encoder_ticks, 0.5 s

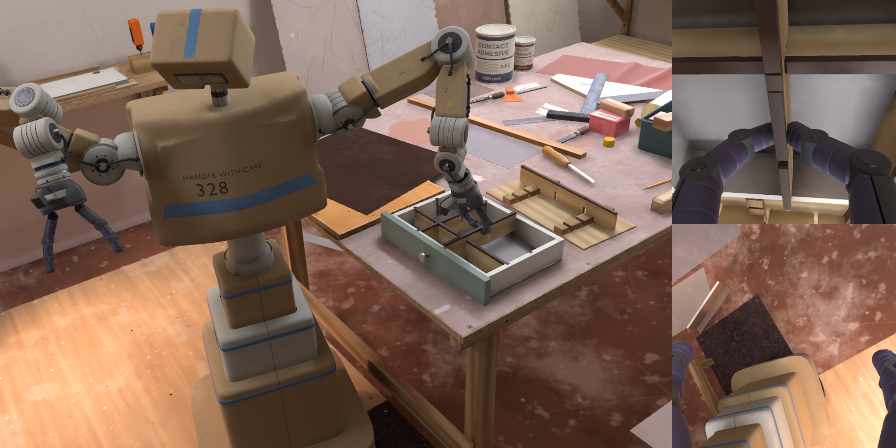R joints 16 123 30 143 -65 32 -84, 305 -353 303, 42 10 -90, -31 -92 -25, 126, tips 0 -74 146, 0 74 147. L joints -12 117 -20 131 -59 -16 147, 210 555 71, 0 36 -93, -97 -24 -10, 1, tips 0 7 145, 0 -10 145. Torso joints 422. Base. Camera 1491 -166 981, -83 22 -52, 31 95 -8
2231,3445,2388,3676,1312,2409,1096,126,0,-74,146,0,74,147,1917,3385,1823,3544,1371,1861,3718,1,0,7,145,0,-10,145,422,0,0,2048

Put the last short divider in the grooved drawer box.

2231,3445,2389,3676,1312,2409,1096,126,0,-74,146,0,74,147,1880,3363,1839,3528,1376,1837,3713,0,0,-20,126,0,33,113,422,0,0,2048
